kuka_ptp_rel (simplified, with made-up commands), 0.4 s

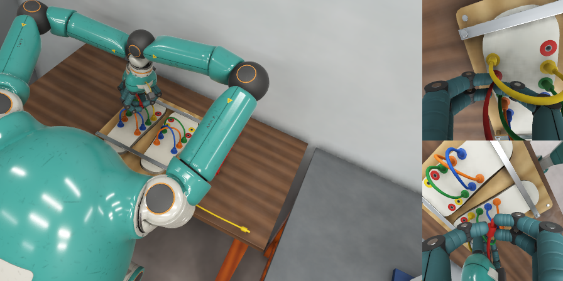R joints 149 44 -90 109 -62 79 125, 394 26 928, 1 0 -100, -84 55 -1, 5, tips 0 -14 130, 12 9 130, -12 8 131. L joints 125 58 -83 112 -83 89 -26, 472 108 835, 3 11 -99, -28 -95 -11, 0, tips 0 10 130, 12 -8 131, -12 -8 131. Torso joints 330. Base. Camera -280 -398 1752, 62 17 -76, 43 -89 15

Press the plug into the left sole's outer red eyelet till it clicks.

R: PTP_REL {A1 -0.05, A2 -0.08, A3 -0.02, A4 -0.17, A5 0.00, A6 0.03, A7 -0.10}
R: GRIP(0.0)
L: PTP_REL {A1 -1.25, A2 -0.66, A3 -0.62, A4 0.16, A5 -1.45, A6 -1.04, A7 0.60}
L: GRIP(0.0)
L: SET_thumb({thumb_x 0.0, thumb_y -5.3, thumb_z -0.1})
L: SET_index({index_x 0.0, index_y 5.3, index_z 0.1})
L: SET_middle({middle_x 0.0, middle_y 5.7, middle_z 0.2})
